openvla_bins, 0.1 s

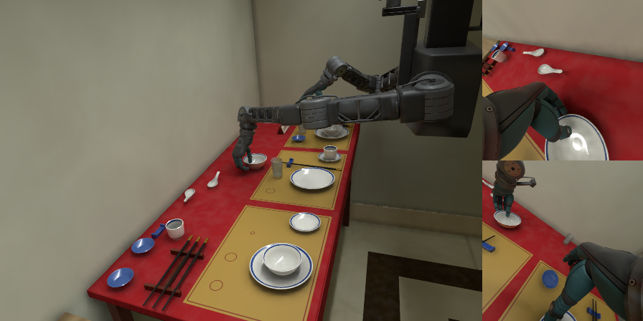R 343 -243 1553, 11 89 44, -92 -8 38, 96, tips 15 -12 123, 21 106 124, 4 106 125, -13 107 122. L 24 15 1431, 37 72 59, 70 -64 33, 24, tips 15 -27 124, 21 -66 125, 4 -66 126, -13 -66 121. Base. Camera 1435, -11 -89 -44

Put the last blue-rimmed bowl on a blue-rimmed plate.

128 128 128 128 128 128 255 128 128 128 128 128 128 128 128 128 128 128 128 128 128 128 128 128 128 60 128 126 128 128 130 128 128 130 128 128 130 128 128 128 128
